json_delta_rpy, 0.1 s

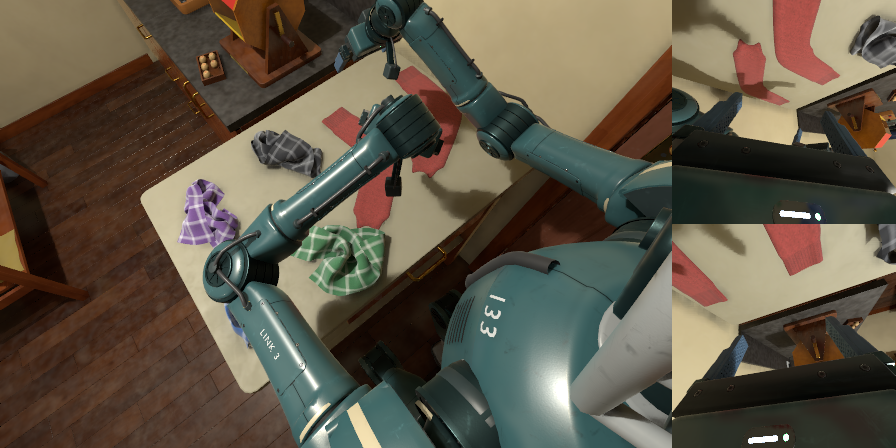R 682 -190 1023, 58 -4 -81, 9 100 1, 110. L 441 -99 1041, 48 -41 -77, 80 56 21, 110. Base. Camera 146 188 1505, 41 -17 -90, -56 -83 -9

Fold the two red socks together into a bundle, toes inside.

{"left": {"position": {"x": -5.2, "y": 7.3, "z": -7.7}, "rotation": {"roll": 1.1, "pitch": 4.0, "yaw": 1.2}}}
